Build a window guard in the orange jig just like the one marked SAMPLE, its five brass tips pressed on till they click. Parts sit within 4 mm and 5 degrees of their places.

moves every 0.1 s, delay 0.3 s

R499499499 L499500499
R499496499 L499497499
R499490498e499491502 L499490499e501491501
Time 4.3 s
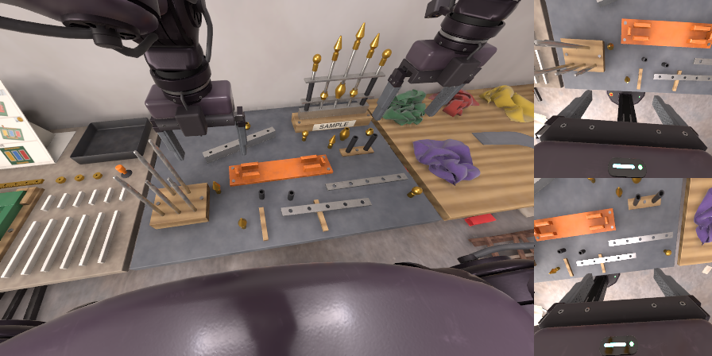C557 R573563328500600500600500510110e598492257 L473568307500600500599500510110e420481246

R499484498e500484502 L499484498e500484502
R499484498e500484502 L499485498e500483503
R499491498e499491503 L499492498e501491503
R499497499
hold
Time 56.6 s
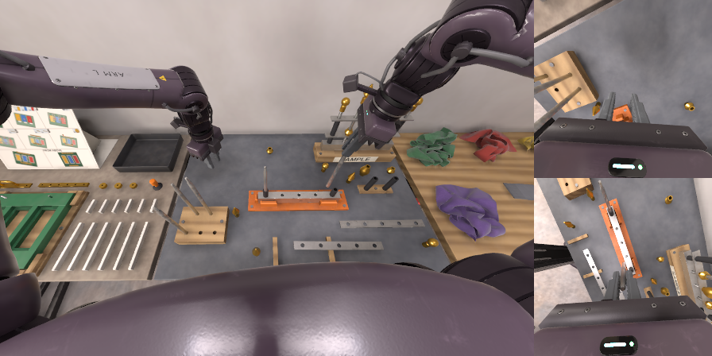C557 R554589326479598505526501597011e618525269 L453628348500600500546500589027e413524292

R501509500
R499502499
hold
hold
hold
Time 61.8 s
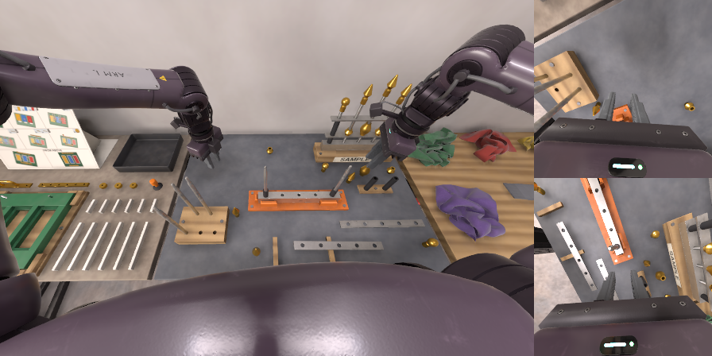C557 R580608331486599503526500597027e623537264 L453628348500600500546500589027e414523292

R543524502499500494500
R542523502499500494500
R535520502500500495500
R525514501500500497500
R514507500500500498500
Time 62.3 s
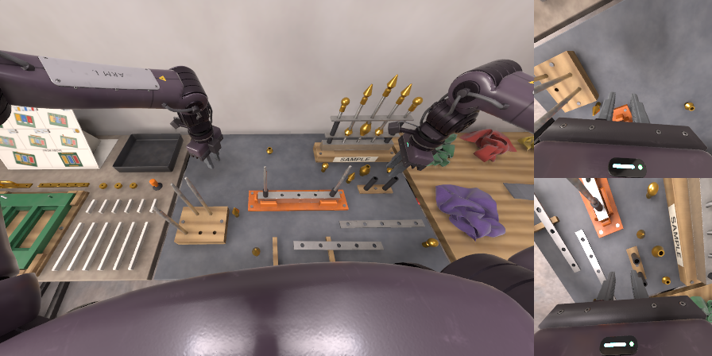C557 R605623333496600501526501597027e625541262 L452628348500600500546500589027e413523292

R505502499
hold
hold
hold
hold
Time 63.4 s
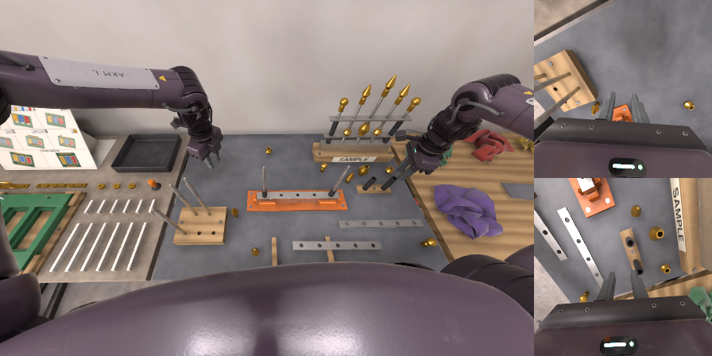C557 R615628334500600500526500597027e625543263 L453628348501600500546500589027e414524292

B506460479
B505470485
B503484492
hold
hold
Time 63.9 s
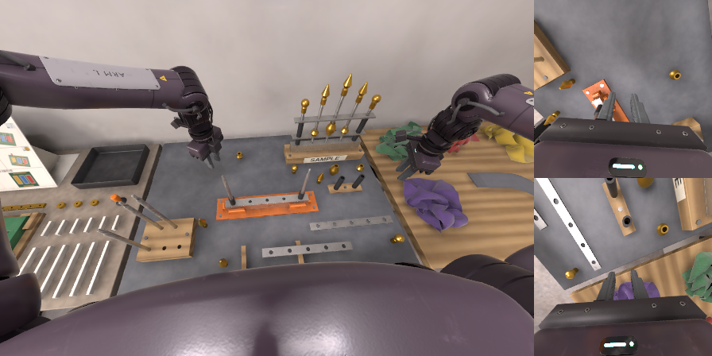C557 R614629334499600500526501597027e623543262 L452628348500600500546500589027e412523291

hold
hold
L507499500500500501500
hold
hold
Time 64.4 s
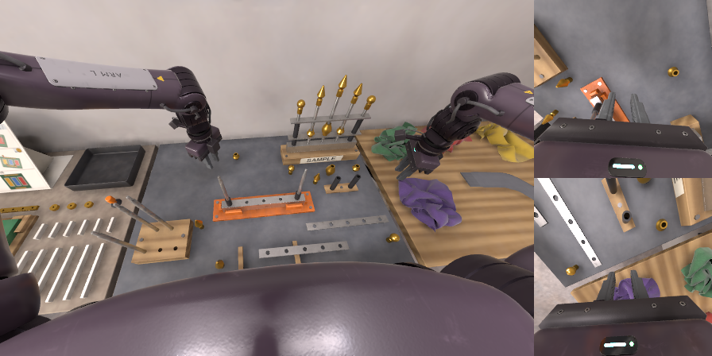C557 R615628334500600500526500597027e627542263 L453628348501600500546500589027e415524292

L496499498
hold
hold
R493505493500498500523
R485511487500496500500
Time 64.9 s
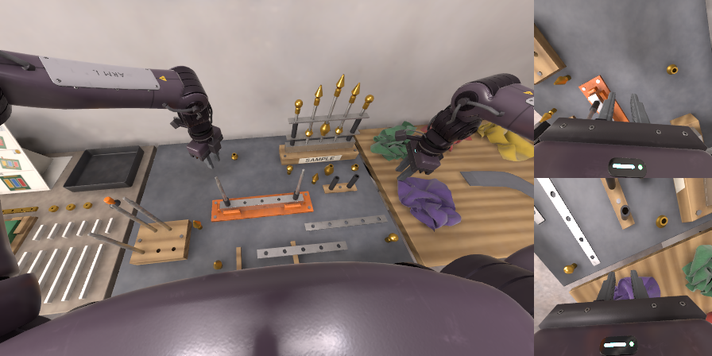C557 R614628334500600500526500597027e624543263 L452628348500600500546500589027e413523292

R476517480500494500500e504513494
R467522474500492500500
R463525471500491500500
R462524471501490500500
R462525470500490500500 L499500499
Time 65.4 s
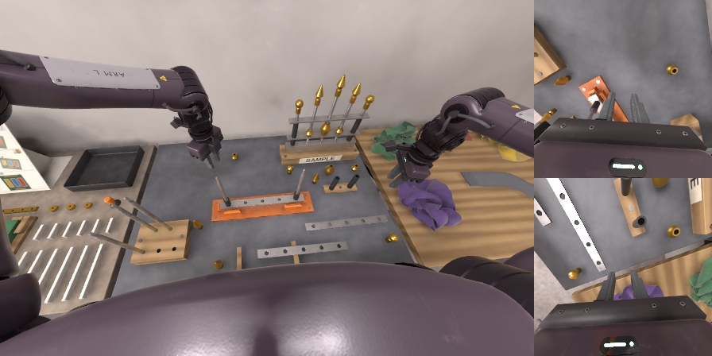C557 R608633329500600500520500598027e626546260 L452628348500600500546500589027e413523292

R462526471500490500500e498506506 Le503502502
R464526472500490500500e497506509
R467523473500491500500e496504512
R473517479500493500500e495502513
R481511486500496500500
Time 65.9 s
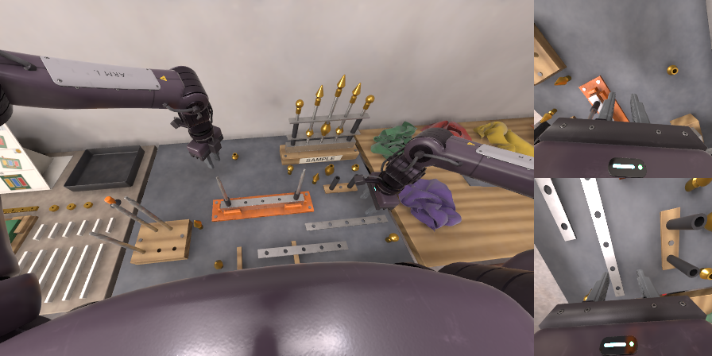C557 R588648314500600500502500600050e627550258 L453628348500600500546500589027e414524292

R491505492500498501500
R497501497
R500500498500500500500
R500499499
R499500499
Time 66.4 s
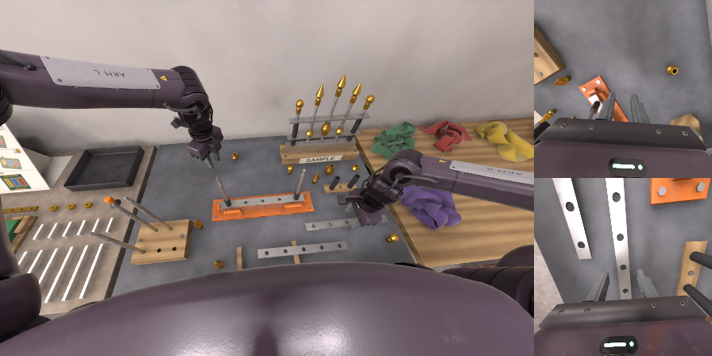C557 R576656305500600500491500600050e625552263 L453628348500600500546500589027e414523292

R499506500
R500513499
R500518499e497506508
R500520499500499500460
R500517499500499500460
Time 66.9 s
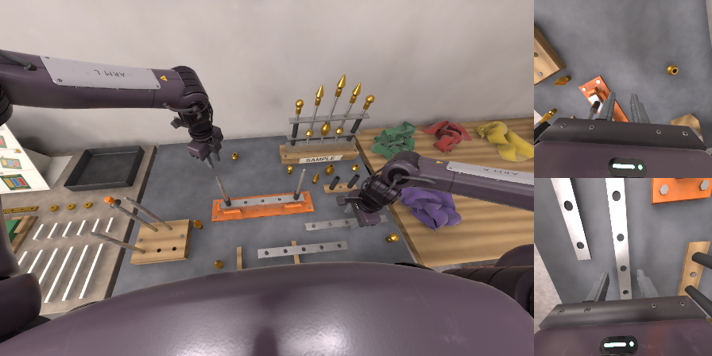C557 R576658305500600500490500600050e625552264 L453628348500600500546500589027e414523292

R499512499501500500460
R499506498501500500460
R499501499500500500467
hold
hold
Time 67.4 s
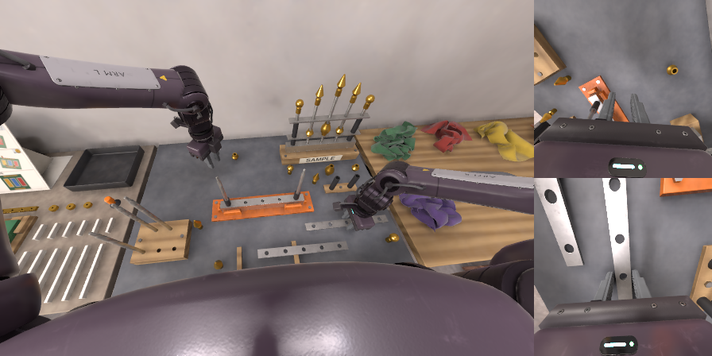C557 R576668305500600500490500599028e623554267 L453628348500600500546500589027e414523292

hold
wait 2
R499489498
R496478498
R484469497
R470464494
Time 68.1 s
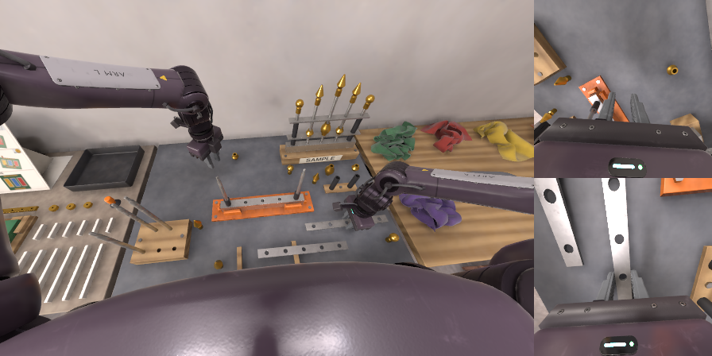C557 R576667305500600500490500599028e623554268 L453628348500600500546500589027e414523292

R460464492
R456466491
R455468491500500500500
R455468492e475487539
R456468495e469479541
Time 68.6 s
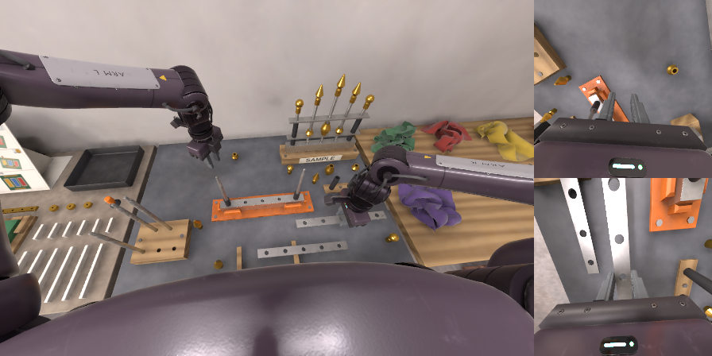C557 R564652303500600500490500600028e622552270 L452628348500600500546500589027e413523292

R455467498e464469540
R456467501e459464535
R457466505e457462528
R458466510e458460520
R458466514e459464514
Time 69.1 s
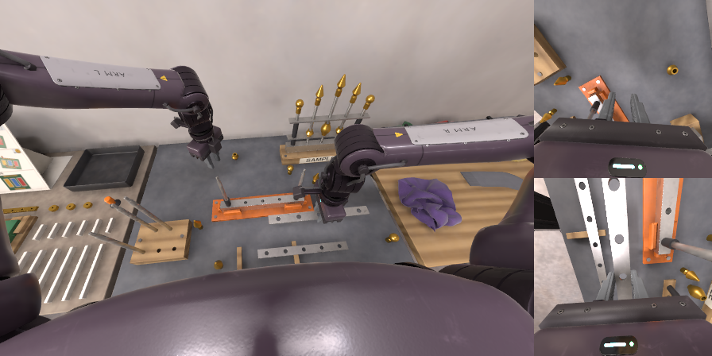C557 R538633301500600500490500600028e608542290 L453628348500600500546500589027e414523292

R460467519e462470509
R462467522e463470504
R463467524500501500500e464474502
R463468524e465482503
R465471523e466486502
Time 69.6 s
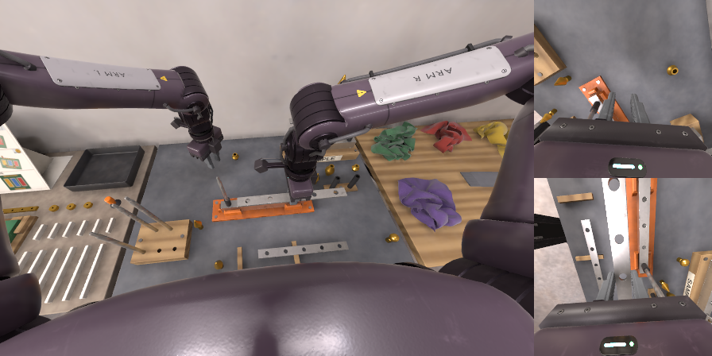C557 R516616309501600500490500600028e586522301 L453628348500600500546500589027e414523292

R468476522e466482498
R479493515e474489499
R490508507e486501503
R498509501
hold
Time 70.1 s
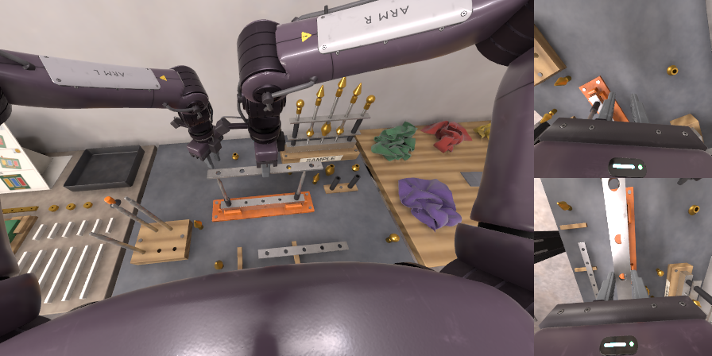C557 R497602322501600500491500600028e567510301 L453628348500600500546500589027e414523292

hold
hold
hold
R501499499
R502500499
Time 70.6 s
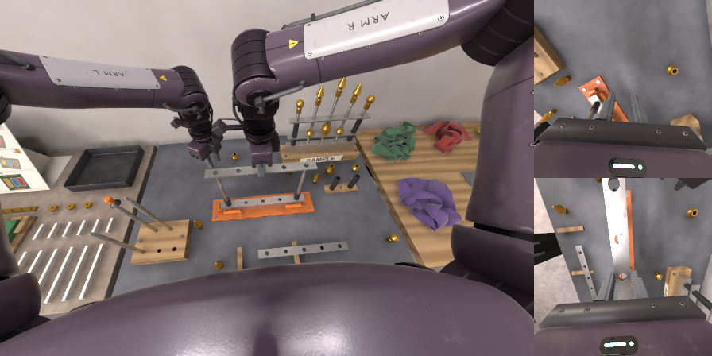C557 R496605323501600500491500600028e564511302 L453628348500600500546500589027e414523292

R503500499
hold
hold
hold
hold
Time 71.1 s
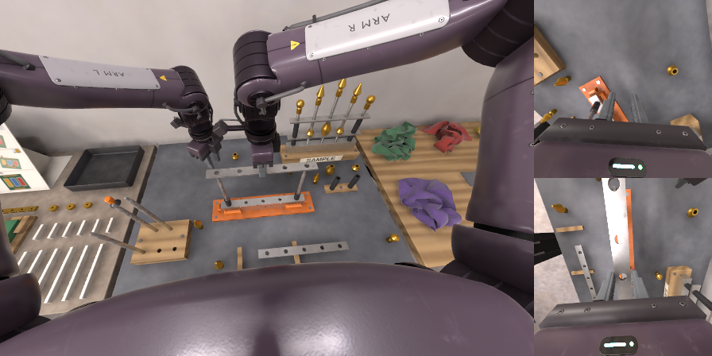C557 R497605323501600500491500600028e564511302 L453628348500600500546500589027e414523292

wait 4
R500503498
R499508498501499501500
R500510498
R501510499
R501513499
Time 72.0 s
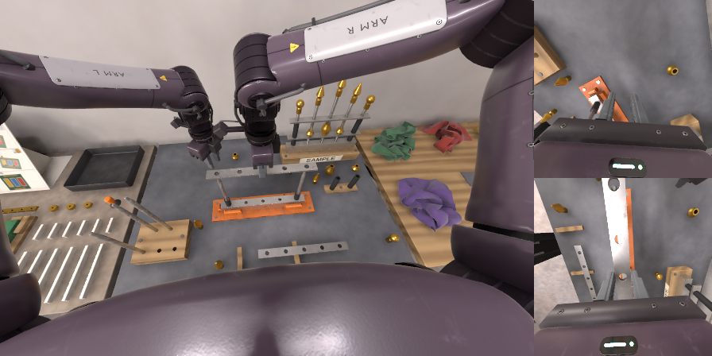C557 R496607323501600500491500600028e564511302 L453628348500600500546500589027e414523292

R500517499
R500521499
R501523499e493512507
R501527498e492513507
R501531498e492517508
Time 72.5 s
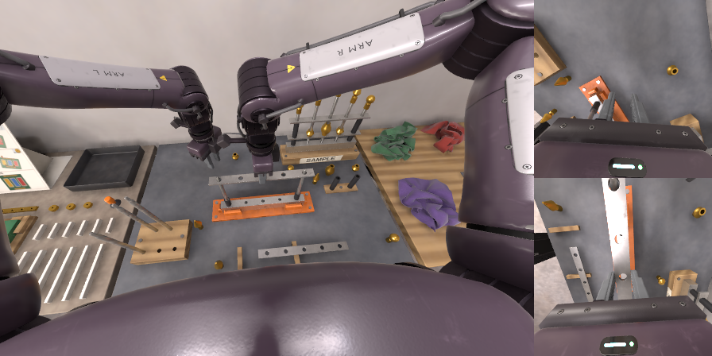C557 R496615323500600501490499600028e563516305 L453628348500600500546500589027e414523292

R501533498e491519508
R500532499
R500530499
R501526499
R501519499
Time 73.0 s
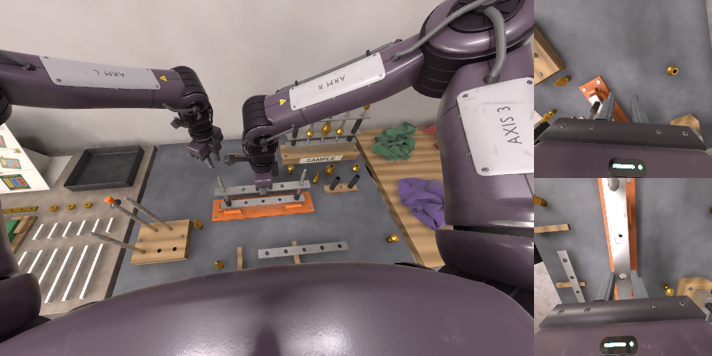C557 R496633323500600500490500600028e560524309 L453628348500600500546500589027e414523292

R501512498
R501505498
hold
hold
hold
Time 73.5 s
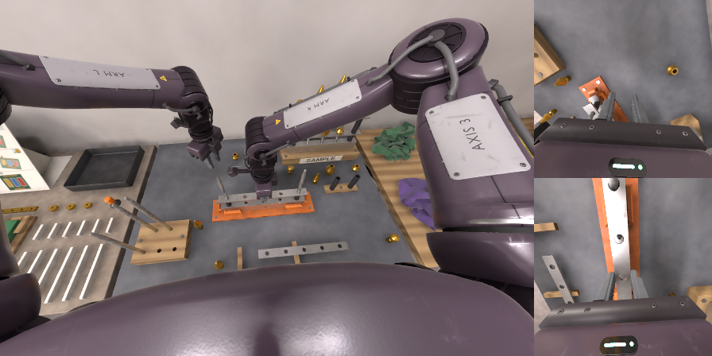C557 R496644323500600501490499600028e557532312 L453628348500600500546500589027e414523292

hold
R500500499500500500515
hold
hold
hold
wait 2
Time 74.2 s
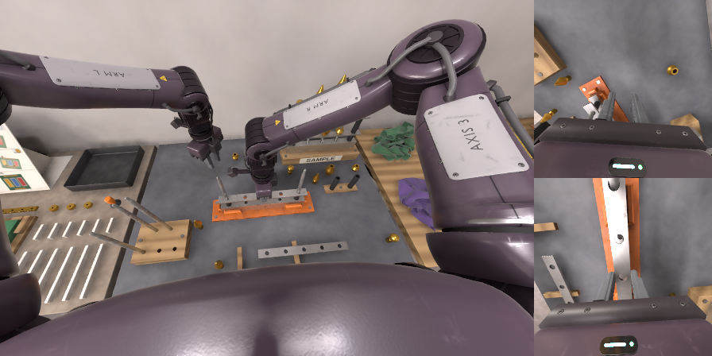C557 R496645323500600500490500600028e557533312 L453628348500600500546500589027e414523292

R501497499500500500513 L499498497
R501489499 L492496491500498500500
R501478499 L483493485500496500500
R503466501e508479493 L472490476500495500500e470499483
R507458505e512474491 L464487470500494500500e460502475
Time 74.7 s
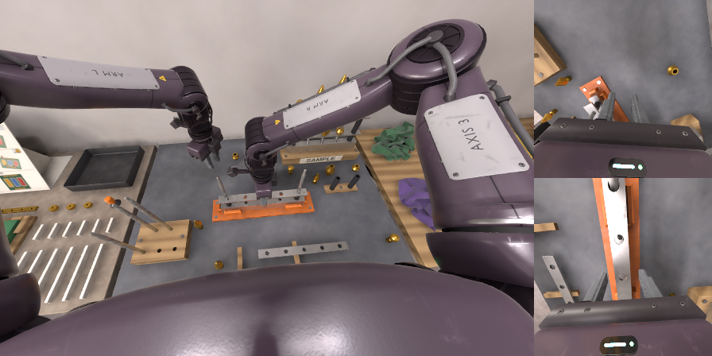C557 R496644323500600500490500600056e557533312 L452628347500600500545500589027e414523292

R516459512e519477490 L460485467500493500500e460500469
R525467520e523483490 L459485466500492500500e464497465
R534483528e522492493 L459486466500492500500
R539498532e520500496 L461485467500492500500
R540508532e518508499 L462486468499492501500
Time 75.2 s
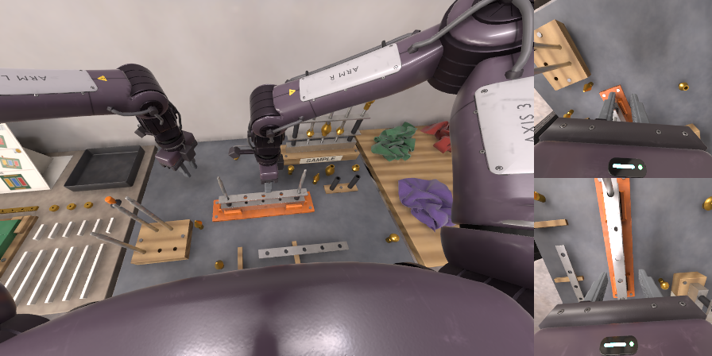C557 R502625328500600501490499600056e564522308 L434622333500600500535500594027e396522280

R539511532e519517502 L464487471499493501500
R540513531e520523503 L473490477500495500500
R541514528e519521501 L483493484500497500500
R543514527e518521500 L492496492
R545513525e516518499
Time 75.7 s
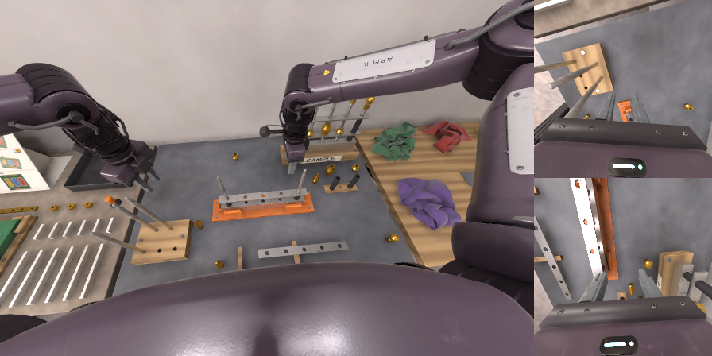C557 R522626345500600500490500600056e576523306 L413615317501600501521499598027e379523256

R546513522e514515498 L501499499
R546513519e514518498
R547513515
R548513513e514517496
R549512510e512515496
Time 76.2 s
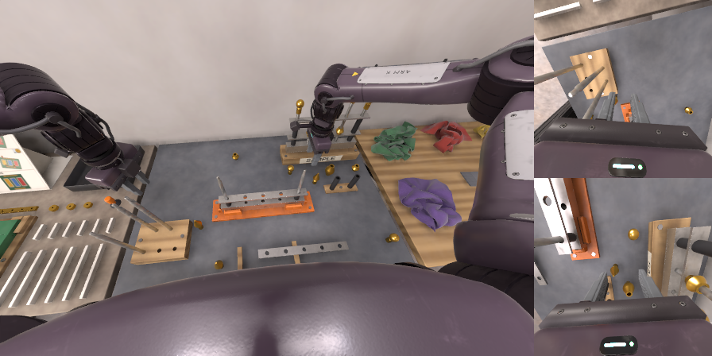C557 R543633358500600500490500600056e587533305 L409613314500600500520499598027e375525250

R549513508e512514495
R549512507e510517496
R550513505
R550513504
R548513504e503515499
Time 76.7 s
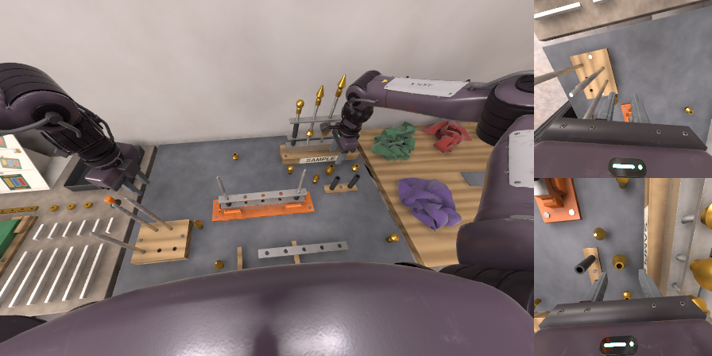C557 R572642365500600500490500600056e596541301 L409613314500600500520500598027e375526250

R544515504
R537518503500501499500
R522518502
R508516500
R500509499
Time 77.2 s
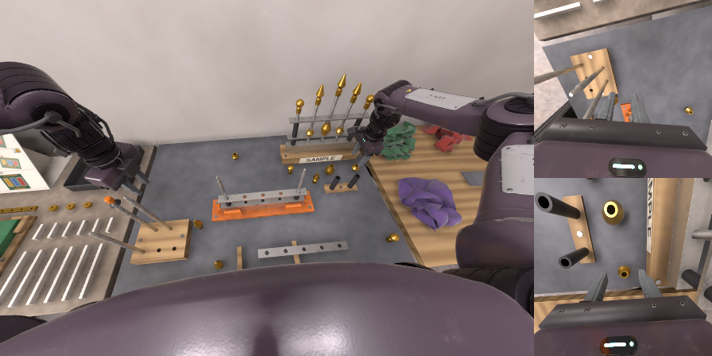C557 R598650368500600500491500600056e600548299 L409613314500600500520500598027e375525250

hold
hold
hold
hold
hold
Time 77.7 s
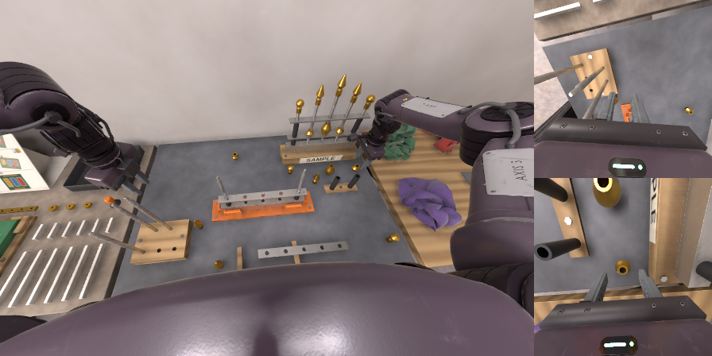C557 R602656369500600500491500600056e598553300 L409613314500600500520500598027e375525250

R499499498 L500500500
R499498498
R499498498 L499499499
hold
hold
R500500498
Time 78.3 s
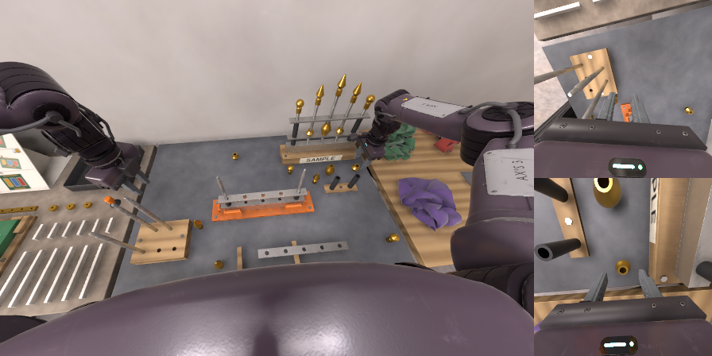C557 R602655369500600500491500600056e598553300 L409613314500600500520500598027e375525251

R499506498
R498513498500499501500
R498518499
R499520499500500500460
R499517499500500500460
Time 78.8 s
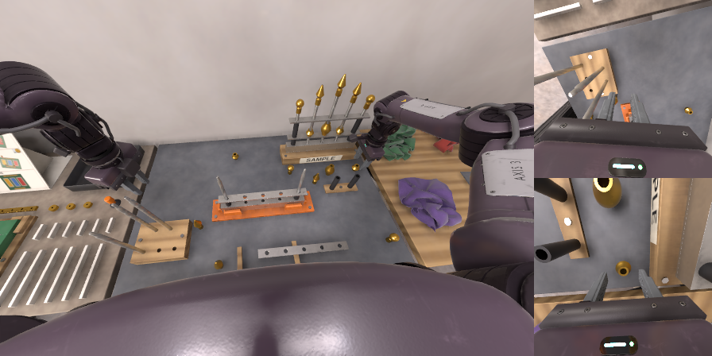C557 R602657368500600500491500600056e598554300 L409613314500600500520500598027e375525251

R500512498500500500460
hold
R500500498501500500460
R500499498501500500467
hold
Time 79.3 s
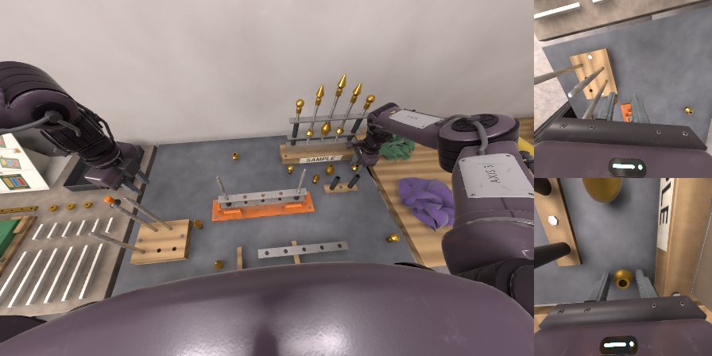C557 R601667368499600499490501600039e594560302 L409613314500600500520500598027e375525250

hold
R500489498
R499477498
R494464498
R486458496
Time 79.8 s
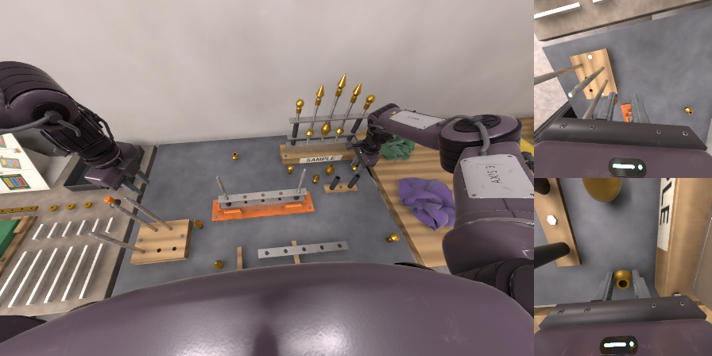C557 R601666368499600500490500600033e594560302 L409613314500600500520500598027e375525250

R472461495
R460470494
R452481494e493489505
R448490493e488493508
R446494493e484496511
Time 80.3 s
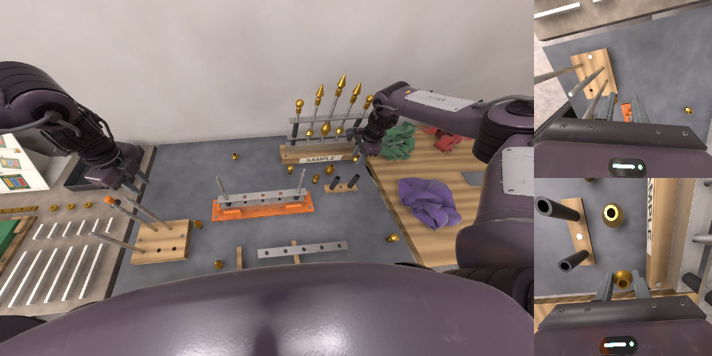C557 R592648368500600501490499600033e600550299 L409613314500600500520500598027e375525251

R447494492
R448493491
R448495490
R448494489500501500500
R449494486
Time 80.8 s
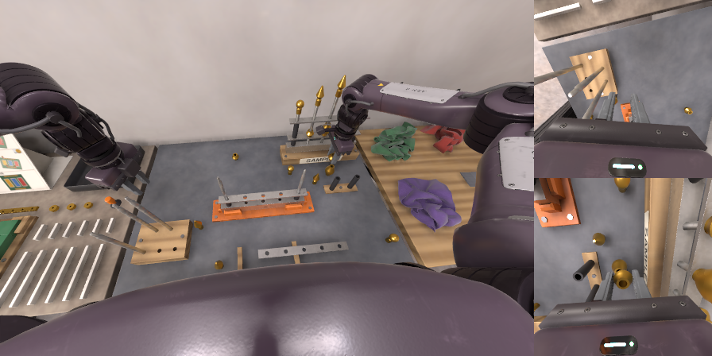C557 R564643364500600500490500600033e596546302 L409614314500600500520500598027e375525250

R450493482
R452493480e476497510
R453494478e475488509
R454494475e475491508
R455494473e477496507 L501499499
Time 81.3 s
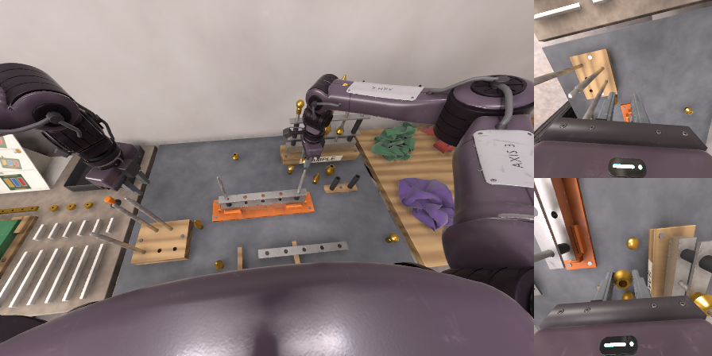C557 R536640358500600500491500600033e586546307 L409614314500600500520500598027e376525250

R456493471e473495507
R458493469e470491506
R459494468e471495505
R459494467e471498504
R459494467e467492502
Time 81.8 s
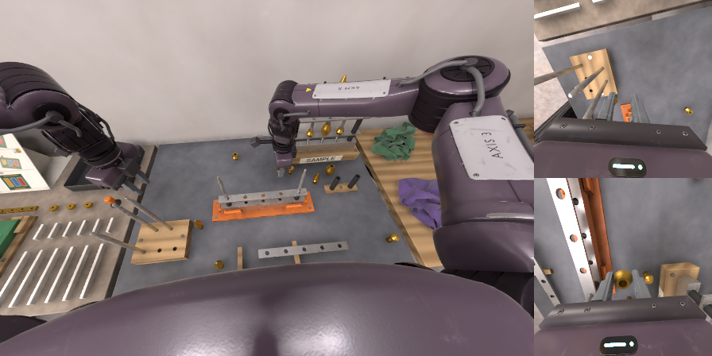C557 R510637344500600501491500600033e573542311 L409613315500600500520500598027e376525251

R461494469e465490500
R464495472
R473496477
R482496485
R492498492
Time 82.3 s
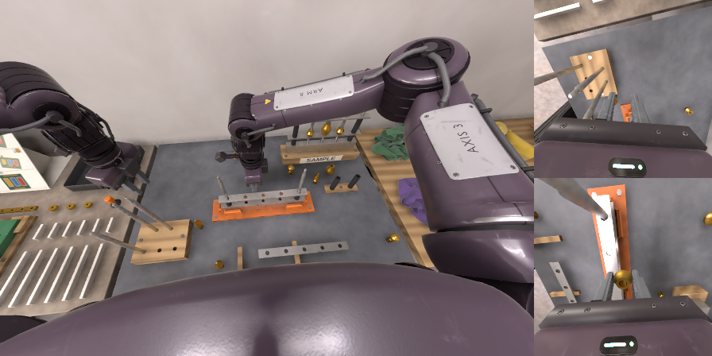C557 R487634327500600501491499600033e557537313 L410613315500600500520500598027e376525251

hold
hold
hold
hold
hold
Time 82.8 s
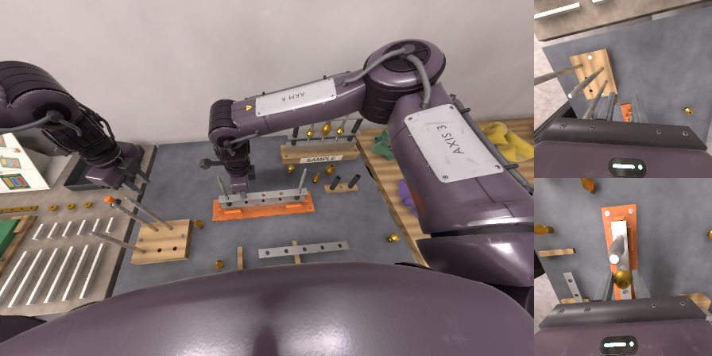C557 R480633322500600500491500600033e549538313 L410613315500600500520500598027e376525251

R502499500
hold
hold
hold
hold
hold
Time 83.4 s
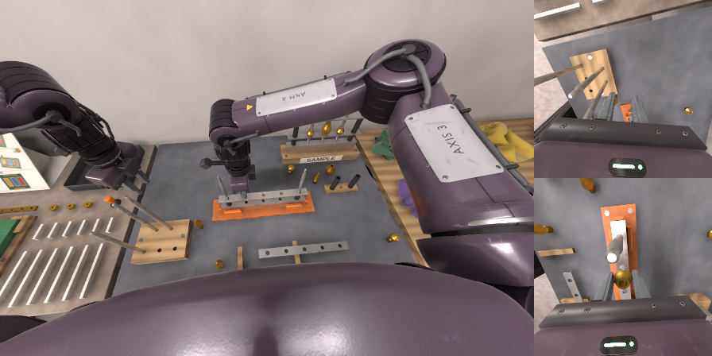C557 R480633322500600500491500600033e549538313 L410613315500600500520500598027e376525251

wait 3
R502506499500500501500
R502512498
R502515498499500501500
R501515499
R502512499
R501507498
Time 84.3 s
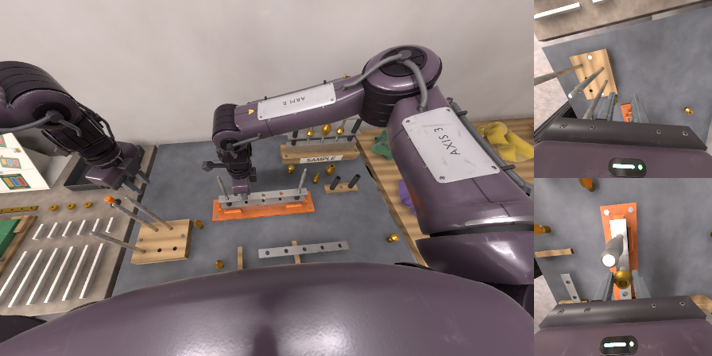C557 R481637322499600500491500600033e550539313 L410613315500600500520500598027e376525251

R501503498
hold
hold
R501500499500500500516
hold
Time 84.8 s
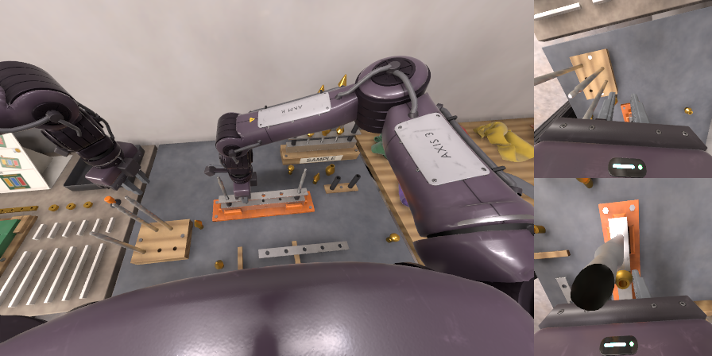C557 R481642322499600499491501600033e549543314 L410613315500600500520500598027e376525251

hold
hold
hold
hold
R502493499500500500516
R502483499
